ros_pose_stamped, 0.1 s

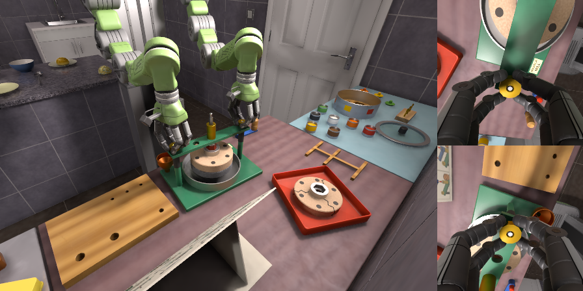R 567 -238 189, 1 0 -100, -97 -26 -1, 9, tips 18 -13 147, 18 12 147, -18 16 147, -18 -14 146. L 595 24 188, 0 0 -100, -99 -15 0, 6, tips 19 10 146, 18 -12 146, -18 -13 146, -18 12 146. Base. Camera 1062 -488 590, -61 52 -59, 65 76 1
right_pose: {position: {x: 0.5666, y: -0.2379, z: 0.1890}, orientation: {x: -0.794, y: 0.608, z: -0.001, w: 0.004}}
right_gripper: {position: 0.0085}
right_thumb: {thumb_x: 0.0183, thumb_y: -0.0130, thumb_z: 0.1465}
right_index: {index_x: 0.0184, index_y: 0.0115, index_z: 0.1466}
right_middle: {middle_x: -0.0184, middle_y: 0.0162, middle_z: 0.1468}
right_ring: {ring_x: -0.0184, ring_y: -0.0138, ring_z: 0.1460}
left_pose: {position: {x: 0.5946, y: 0.0239, z: 0.1881}, orientation: {x: -0.759, y: 0.651, z: 0.000, w: 0.002}}
left_gripper: {position: 0.0060}
left_thumb: {thumb_x: 0.0191, thumb_y: 0.0104, thumb_z: 0.1459}
left_index: {index_x: 0.0184, index_y: -0.0116, index_z: 0.1458}
left_middle: {middle_x: -0.0184, middle_y: -0.0128, middle_z: 0.1462}
left_ring: {ring_x: -0.0184, ring_y: 0.0124, ring_z: 0.1463}
base: {forward: 0.0000, left: 0.0000, turn_left: 0.000}

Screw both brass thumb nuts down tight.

right_pose: {position: {x: 0.5668, y: -0.2375, z: 0.1887}, orientation: {x: -0.627, y: 0.779, z: -0.002, w: 0.003}}
right_gripper: {position: 0.0000}
right_thumb: {thumb_x: 0.0184, thumb_y: -0.0063, thumb_z: 0.1434}
right_index: {index_x: 0.0184, index_y: 0.0009, index_z: 0.1415}
right_middle: {middle_x: -0.0184, middle_y: 0.0024, middle_z: 0.1417}
right_ring: {ring_x: -0.0184, ring_y: -0.0031, ring_z: 0.1419}
left_pose: {position: {x: 0.5951, y: 0.0233, z: 0.1886}, orientation: {x: -0.585, y: 0.811, z: 0.000, w: 0.002}}
left_gripper: {position: 0.0000}
left_thumb: {thumb_x: 0.0188, thumb_y: 0.0058, thumb_z: 0.1442}
left_index: {index_x: 0.0184, index_y: -0.0032, index_z: 0.1424}
left_middle: {middle_x: -0.0184, middle_y: -0.0044, middle_z: 0.1423}
left_ring: {ring_x: -0.0184, ring_y: 0.0025, ring_z: 0.1419}
base: {forward: 0.0001, left: 0.0000, turn_left: 0.000}
